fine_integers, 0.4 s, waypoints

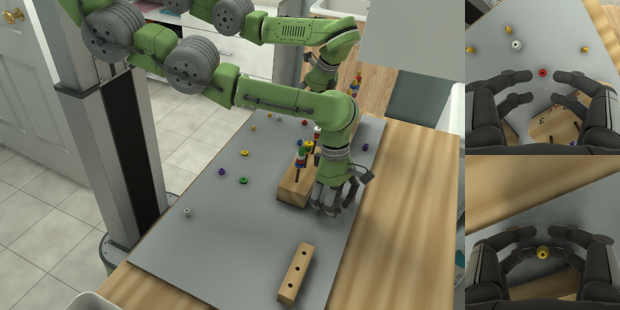R 671 -87 21, 21 -8 -97, -35 -94 0, 14, tips 18 -15 130, 18 15 130, -18 16 132, -18 -16 132. L 495 217 89, -24 16 -96, 58 82 -1, 26, tips 18 21 131, 18 -21 130, -18 -21 131, -18 20 130. Base. Camera 713 -689 649, -36 68 -64, 88 47 0
67079,-8713,2089,30345,-5412,3415,1358,1828,-1466,13028,1842,1492,13044,-1842,1594,13158,-1842,-1599,13151,49532,21712,8876,-8663,-27239,-1200,2586,1842,2094,13066,1842,-2093,13048,-1842,-2082,13071,-1842,2042,13006,0,0,0

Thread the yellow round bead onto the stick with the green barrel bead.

67072,-8917,6638,29794,-7344,3347,1323,1829,-1459,13028,1842,1519,13058,-1842,1382,13116,-1842,-1480,13064,49518,21691,8935,-8663,-27241,-1206,2567,1842,2088,13066,1842,-2061,13036,-1842,-2072,13078,-1842,2054,13018,34,-33,2
